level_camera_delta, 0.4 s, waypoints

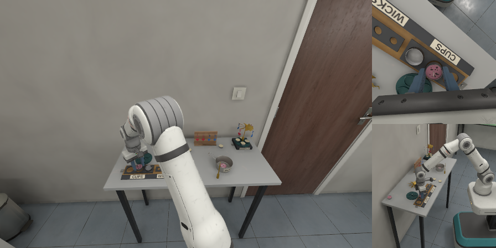R -255 587 531, 0 100 0, -73 0 -69, 36. Camera 625, 0 52 85, 100 0 0

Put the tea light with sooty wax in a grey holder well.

R500511501500500500499
